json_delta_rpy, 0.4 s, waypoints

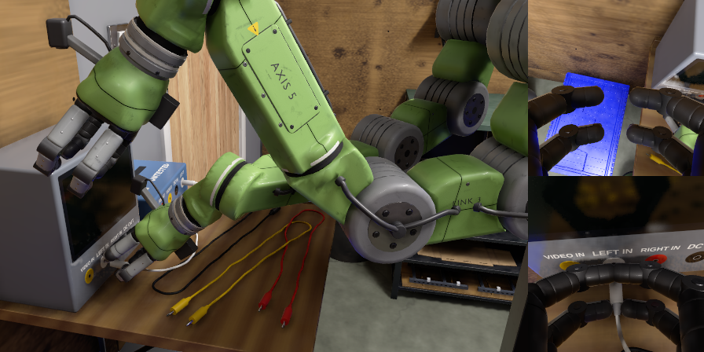R 643 156 907, 79 -6 -61, -8 -100 0, 0, tips 18 -6 130, 18 4 130, -18 11 132, -18 -11 131. L 577 338 1135, 60 8 -80, 14 -99 1, 19, tips 18 18 131, 18 -18 131, -18 -18 131, -18 18 131. Base. Camera 288 749 1324, 18 -91 -38, -98 -20 1

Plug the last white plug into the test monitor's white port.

{"right": {"position": {"x": 4.7, "y": -0.1, "z": 3.6}, "thumb": {"thumb_x": 0.1, "thumb_y": 13.2, "thumb_z": -10.0}, "index": {"index_x": 0.0, "index_y": -20.8, "index_z": -16.0}, "middle": {"middle_x": 0.0, "middle_y": -24.0, "middle_z": -18.0}, "ring": {"ring_x": 0.0, "ring_y": 22.8, "ring_z": -16.4}}, "left": {"position": {"x": -0.3, "y": -0.1, "z": 0.1}, "rotation": {"roll": 0.1, "pitch": 0.0, "yaw": 0.0}, "thumb": {"thumb_x": 0.0, "thumb_y": -0.6, "thumb_z": -0.7}, "index": {"index_x": 0.0, "index_y": 0.1, "index_z": 0.4}, "middle": {"middle_x": 0.0, "middle_y": 0.1, "middle_z": 0.4}, "ring": {"ring_x": 0.0, "ring_y": -0.1, "ring_z": 0.4}}, "base": {"forward": 0.1, "left": -0.1, "turn_left": 0.0}}
